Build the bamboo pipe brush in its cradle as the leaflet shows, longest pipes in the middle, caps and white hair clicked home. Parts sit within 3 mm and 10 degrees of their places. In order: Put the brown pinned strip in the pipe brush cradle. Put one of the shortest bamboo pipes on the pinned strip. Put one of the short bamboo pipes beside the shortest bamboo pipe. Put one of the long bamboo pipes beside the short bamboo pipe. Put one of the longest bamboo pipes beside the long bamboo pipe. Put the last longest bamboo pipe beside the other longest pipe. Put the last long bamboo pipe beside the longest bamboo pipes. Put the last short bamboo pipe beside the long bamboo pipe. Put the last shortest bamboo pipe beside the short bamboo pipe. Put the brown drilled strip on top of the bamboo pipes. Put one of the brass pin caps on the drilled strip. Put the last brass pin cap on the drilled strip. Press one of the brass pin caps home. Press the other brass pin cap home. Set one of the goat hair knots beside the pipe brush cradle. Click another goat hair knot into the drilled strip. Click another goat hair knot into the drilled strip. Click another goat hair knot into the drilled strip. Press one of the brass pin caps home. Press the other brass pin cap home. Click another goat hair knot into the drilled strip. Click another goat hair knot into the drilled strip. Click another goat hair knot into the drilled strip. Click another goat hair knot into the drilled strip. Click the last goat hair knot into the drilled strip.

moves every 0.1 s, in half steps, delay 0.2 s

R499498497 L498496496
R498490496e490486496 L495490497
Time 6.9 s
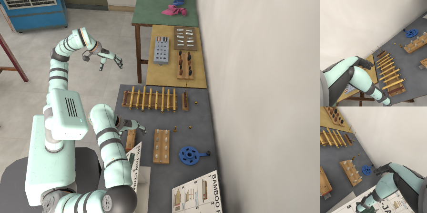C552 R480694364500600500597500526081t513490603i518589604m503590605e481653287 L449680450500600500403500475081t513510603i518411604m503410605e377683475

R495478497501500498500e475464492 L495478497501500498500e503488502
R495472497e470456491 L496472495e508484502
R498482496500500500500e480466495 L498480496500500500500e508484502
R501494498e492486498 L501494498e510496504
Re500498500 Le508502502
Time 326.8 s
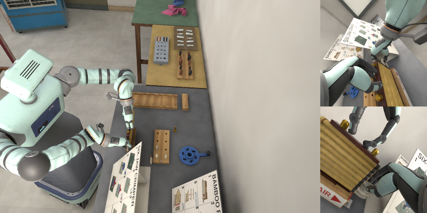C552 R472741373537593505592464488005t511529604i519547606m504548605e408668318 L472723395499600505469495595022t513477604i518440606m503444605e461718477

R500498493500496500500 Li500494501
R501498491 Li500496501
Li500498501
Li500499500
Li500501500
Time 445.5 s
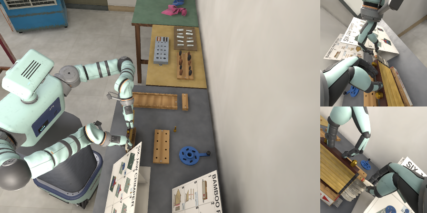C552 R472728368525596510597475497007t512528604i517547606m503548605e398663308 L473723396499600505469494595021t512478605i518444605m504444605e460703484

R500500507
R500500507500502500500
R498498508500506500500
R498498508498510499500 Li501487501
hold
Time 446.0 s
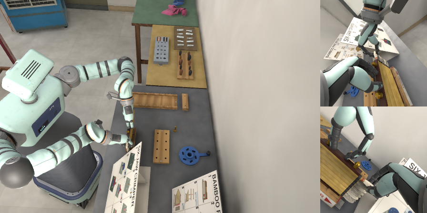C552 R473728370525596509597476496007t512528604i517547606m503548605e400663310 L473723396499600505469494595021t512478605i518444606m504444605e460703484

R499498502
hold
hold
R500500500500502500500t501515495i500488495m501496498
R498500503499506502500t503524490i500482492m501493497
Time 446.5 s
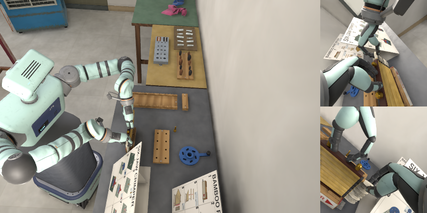C552 R472728371526596508597475492007t512528604i517547606m503548605e401662312 L473723396499600505469494595022t512478605i518444605m504444605e460703484

R497498505t504528487i499479490m501491496
R499498506500502500500 Li501487502
R500500507500502500500
R500498512
R498498515
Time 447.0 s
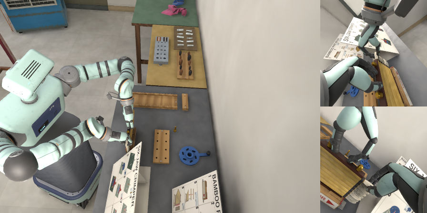C552 R472728372525597506596475489005t512529604i517547606m504548605e402661314 L473723396499600505469494595021t512478605i518444605m504444605e460703484

R500498516
R498498515 Li501484503
Li501483503
hold
Rt508527487m500490495 Li501482503
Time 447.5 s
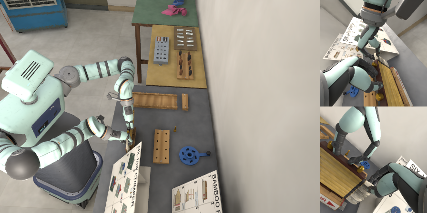C552 R472728373525597506596475488005t510530604i518546606m504548605e402661316 L473723396499600506469494595020t512478605i518447604m504444605e460703484

Li501481502
R499498502
R499498495 Li501480502
R500498493500498500500
R501498491
R500498493500498500500
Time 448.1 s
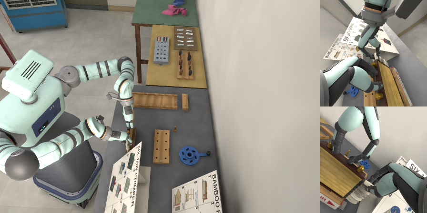C552 R472728373525597506596476489005t511530604i518547606m503548605e402661315 L472723396499600506469494595021t512478605i518445605m504444605e460703484

hold
Li502484501
hold
Rt504521492i498484493m501493497
Rt501507498i499494498m500498499
Rt500499500i500501500m500501500 Li501485500
Ri499501500
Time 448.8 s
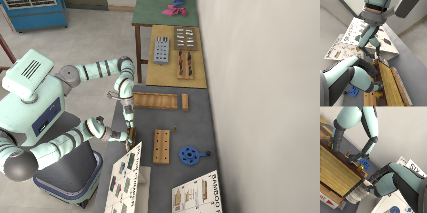C552 R472728372525597506596475490005t512529604i519547606m503548605e402662314 L473723396499600505469495595022t512478605i518443606m504444605e460703484

Rt500499500i500502500m500502500
Rt500498500i500502500m500503500
Rt500495500i500507499m500506500 Li501485502
Rt500493500i499508499m500506500
Rt500496500i499506499
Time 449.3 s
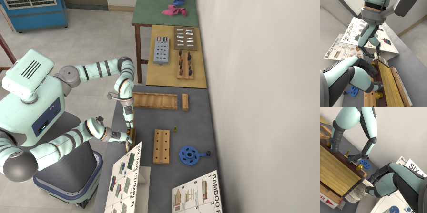C552 R472728372525597506596475490012t513526604i519550606m503551605e401662314 L473723396499600506469494595022t512478605i518443604m504444605e460703484

Li501485503
R499496497m500501500 L499510497
R495482497 L499494497
R487464494e480476497 L499476502502500501500
R466452494e467466492 L498454518496500500500i500492501
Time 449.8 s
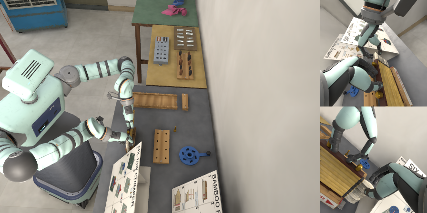C552 R472728372525597506596476490023t513521604i518557605m503556605e401662314 L473723396499600506469494595022t512478605i518442606m504444605e460703484

R444446499e459462487 L496438542488500497500i499509499
R431454502i500499500e459466487 L493448569480500497500i499514498
R431468502500500500500e462472486 L498466588473500498500i500513498e442514596
R446480500 L503478595471500498500i500506499
R466488498 L504482594472500499500
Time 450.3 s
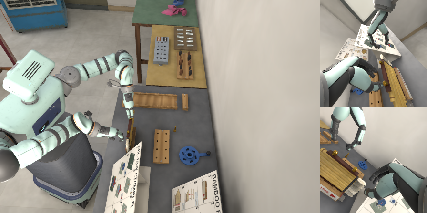C552 R460716371526596506596475490023t513521604i518557605m503556605e392652311 L473711407500600494469506595024t512478605i518440606m504444605e455699494

R482494498 L503482584475500499500e417502578
R492498498 L500482573478500498500
L499486556482500498500
L499490539488500500500
L499494521
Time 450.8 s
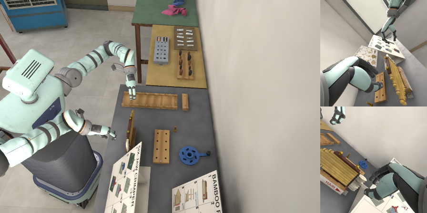C552 R454714371526596507596475490022t513521604i518556605m503556605e386649309 L474706427502596471469528591022t512478605i518443606m504444605e434701518

hold
hold
hold
L497498501
hold
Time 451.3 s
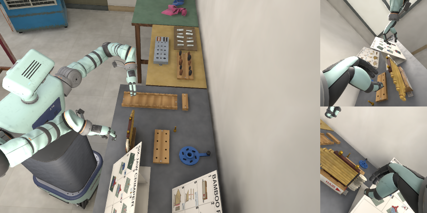C552 R454714371525597506596475490022t513521604i518556605m503556605e387649309 L474705433502594466469533589022t512478605i518443606m504444605e430706521

R496496500
hold
hold
R496498500
hold
hold
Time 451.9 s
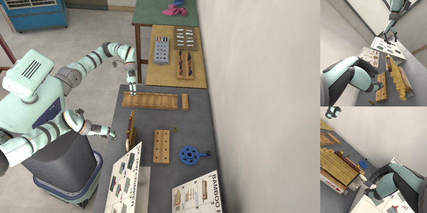C552 R453714371525597506596475490022t513521604i518556605m503556605e386649310 L474705433502594466469533589022t512478605i518443606m504444605e430706521

hold
hold
hold
hold
hold
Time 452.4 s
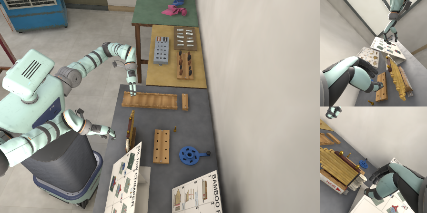C552 R453714371525597506596475490022t513521604i518556605m503556605e386649310 L474705433502594466469533589022t512478605i518443606m504444605e430706521

done
